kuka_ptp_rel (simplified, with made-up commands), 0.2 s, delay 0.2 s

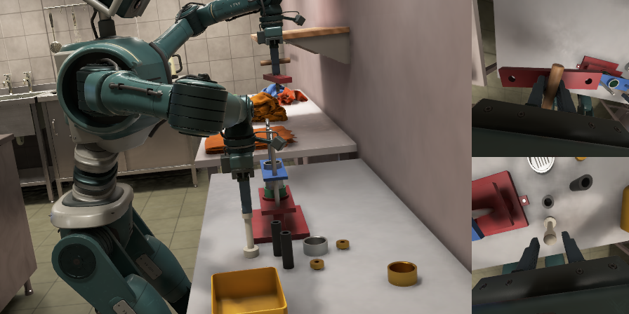R joints 84 52 -101 133 -104 81 -97, 311 -173 122, 0 0 -100, -1 -100 0, 42. L joints 134 55 -117 99 -65 97 -140, 433 295 369, -1 0 -100, -1 -100 0, 22. Torso joints 393. Base. Camera 320 -1334 496, -2 97 -22, 99 -1 -11

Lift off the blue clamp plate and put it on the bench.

R: PTP_REL {A1 5.46, A2 -4.42, A3 3.24, A4 0.65, A5 7.68, A6 2.59, A7 16.94}
R: GRIP(75.5)
L: PTP_REL {A1 1.05, A2 -0.52, A3 -0.57, A4 -0.68, A5 0.77, A6 0.36, A7 -0.38}
L: GRIP(0.0)
SET_torso({t1 -6.2})
